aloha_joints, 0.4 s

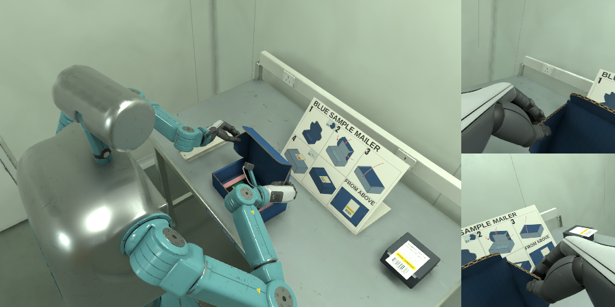R joints 48 39 -62 126 -5 -88 139, 537 -137 189, 66 49 -57, 60 -80 0, 0, tips 15 39 124, 20 52 126, 3 50 125. L joints 67 40 -83 124 1 -89 153, 541 121 188, 65 -49 -58, -60 -80 0, 0, tips 18 -41 124, 22 -54 125, 7 -53 125. Torso joints 313. Base. Camera -35 -616 1093, 41 55 -72, 80 -59 0
[1.163, 0.694, -1.444, 2.165, 0.025, -1.557, 2.679, 0.00, 0.018, -0.041, 0.124, 0.022, -0.054, 0.125, 0.007, -0.053, 0.125, 0.838, 0.675, -1.087, 2.201, -0.093, -1.530, 2.431, 0.00, 0.015, 0.039, 0.124, 0.020, 0.052, 0.126, 0.003, 0.050, 0.125, 0.313, 0.000, 0.000, 0.000]

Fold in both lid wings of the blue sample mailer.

[1.170, 0.678, -1.455, 2.159, 0.017, -1.557, 2.688, 0.00, 0.017, -0.067, 0.112, 0.019, -0.037, 0.117, 0.005, -0.040, 0.118, 0.841, 0.661, -1.089, 2.195, -0.089, -1.540, 2.428, 0.00, 0.020, 0.066, 0.111, 0.020, 0.032, 0.116, 0.005, 0.043, 0.121, 0.313, 0.000, 0.000, 0.000]
